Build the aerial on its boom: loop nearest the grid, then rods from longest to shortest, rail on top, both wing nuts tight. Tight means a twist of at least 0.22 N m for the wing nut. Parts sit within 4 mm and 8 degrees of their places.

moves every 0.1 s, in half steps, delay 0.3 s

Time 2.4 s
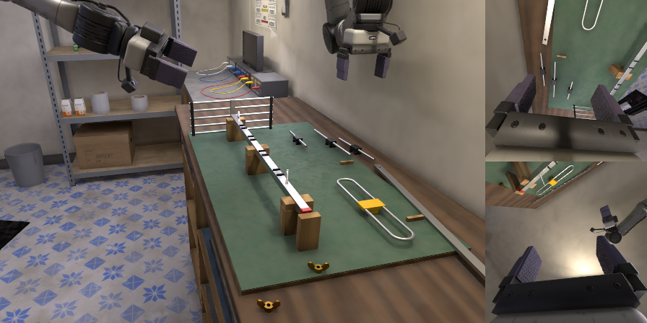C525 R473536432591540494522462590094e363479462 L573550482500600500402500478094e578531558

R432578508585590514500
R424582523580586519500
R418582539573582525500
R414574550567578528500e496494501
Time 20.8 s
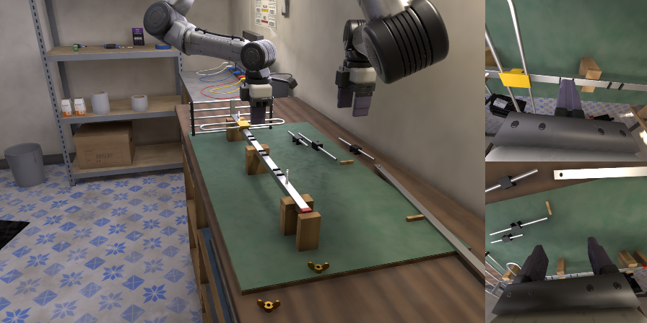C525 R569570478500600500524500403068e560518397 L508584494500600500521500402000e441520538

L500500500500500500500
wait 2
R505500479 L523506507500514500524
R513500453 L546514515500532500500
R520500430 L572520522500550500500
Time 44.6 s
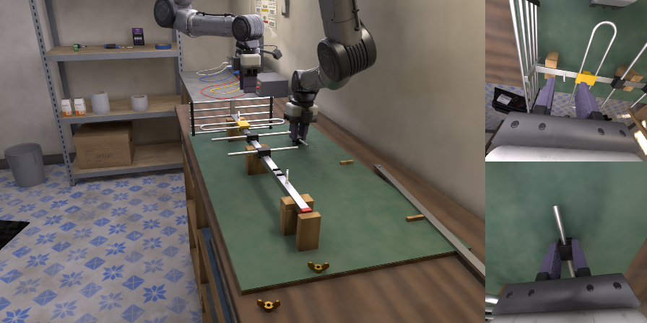C525 R544610534491600497594509533022e557532460 L504570534500600500524500403036e441516586

R490398468500542498500
R481410433500550498500
R472440397498556498500
R467472378498560498500
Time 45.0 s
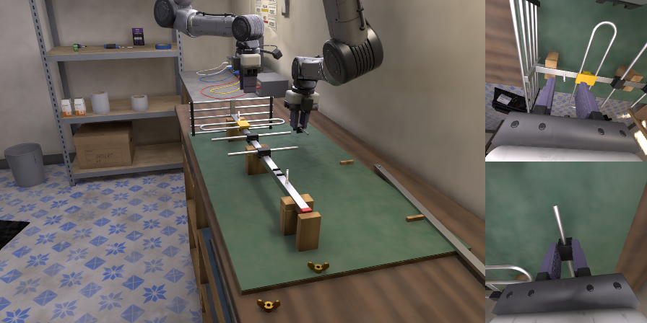C525 R544594532493600499597508521022e560532452 L504570534500600500524500403036e441516586

R466494372498562498500
R464502368498562498500
R464504368499562496500
R466504368499564496500
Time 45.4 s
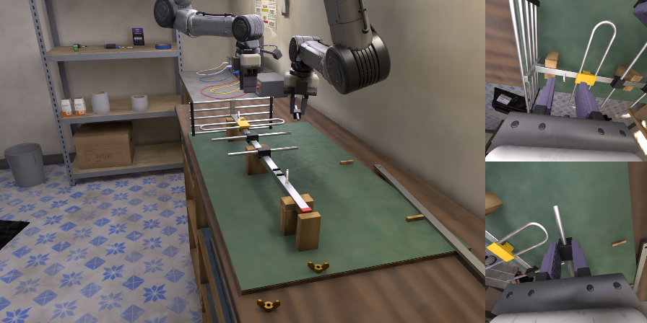C525 R538583512494600502598506481022e551533426 L504570534500600500524500403036e441516586

R466502368498564498500e441452372
R466502368498562498500e448440380
R466502370496558497500e452428386
R466502370496556497500e454420395
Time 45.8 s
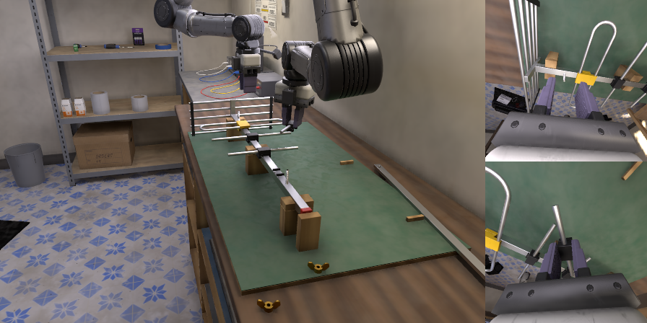C525 R531584484497600503580504440022e538526399 L504570534500600500524500403036e441516586

R467502376498554498500e465416406
R472502385498548498500
R477500408498536500500
R483500435498524500500
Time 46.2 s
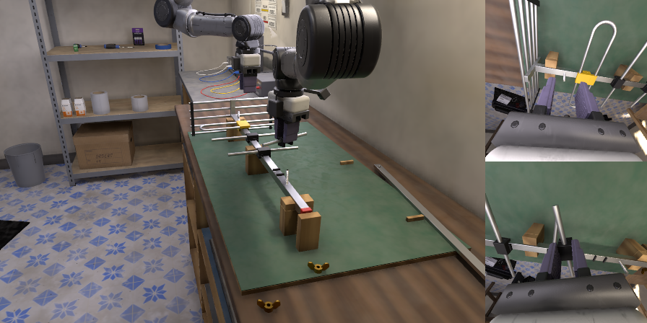C525 R524584457500600501548501412021e528510377 L503570534500600500524500403036e441516586

R490500460498514500500
R495502481500508500500
R497502493
hold
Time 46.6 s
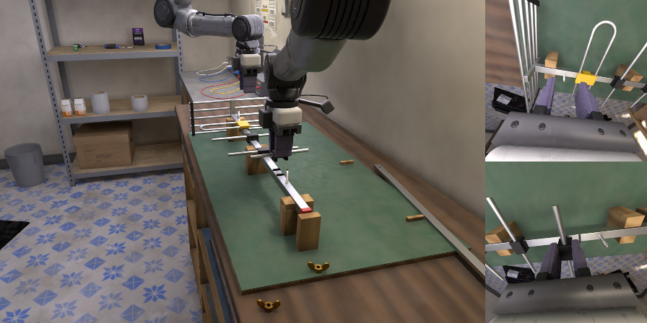C525 R519584440500600500526500403021e526499367 L504570534500600500524500403036e441516586

hold
hold
R502514500
R504526503
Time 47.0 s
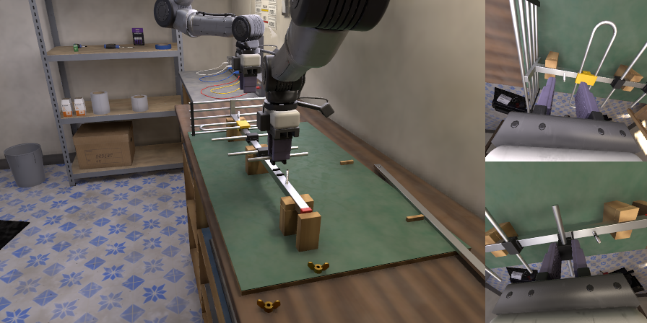C525 R519584438500600500524500403021e526499367 L504570534500600500524500403036e441516586

R504530503
R502526502
R500522498
R500518498
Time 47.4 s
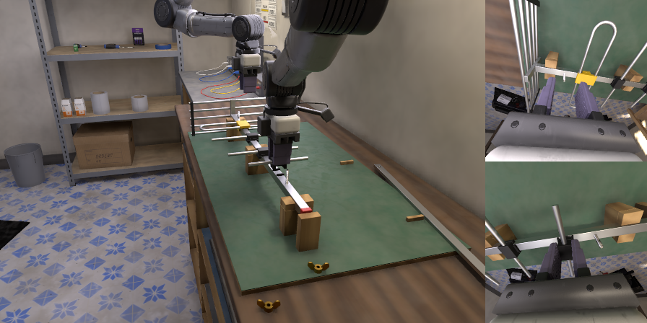C525 R519588439500600500524500403021e526501368 L504570534500600500524500403036e441516586

R500512500
R500510502
R500506500
hold
